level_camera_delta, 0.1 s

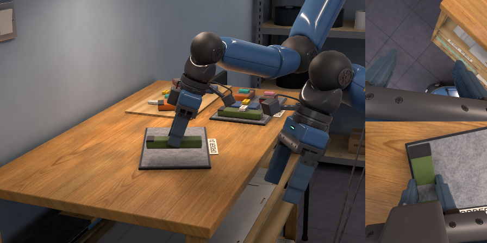R -26 445 1223, -34 94 -1, 0 0 100, 32. L 175 434 927, -37 92 -14, -16 8 98, 94. Base. Camera 512, 0 31 95, 100 2 0

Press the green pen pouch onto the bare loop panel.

R500505500500500500491 L500500500 B500500500
